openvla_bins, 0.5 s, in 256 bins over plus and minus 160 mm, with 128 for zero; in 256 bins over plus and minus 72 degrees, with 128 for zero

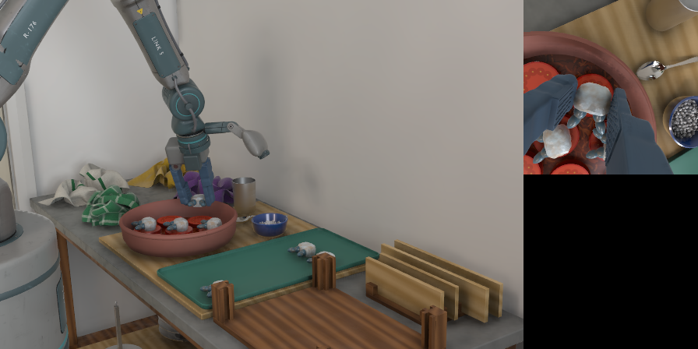R -120 51 1774, 16 84 53, 98 -6 -20, 36. Base. Camera 622, -4 -96 -28

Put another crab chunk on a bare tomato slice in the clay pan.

129 149 134 128 128 128 98 128 128 128
